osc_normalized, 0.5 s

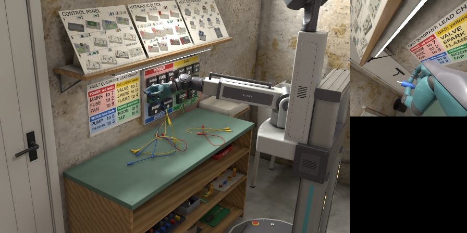R 649 385 401, -9 98 -19, 99 7 -15, 0, tips 17 36 104, 20 58 105, 7 33 70, -8 29 64, -17 31 57. Base. Camera -436 1900 1027, 48 -79 -37, -85 -53 2

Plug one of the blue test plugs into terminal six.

[0.021, 0.243, 0.087, 0.019, 0.016, -0.067, 1.00, 0.000, 0.000, 0.000, 0.000, 0.000, 0.000, 0.000, 0.000, 0.000, 0.000, 0.000, 0.000, 0.000, 0.000, 0.000, 0.000, 0.000, 0.000]
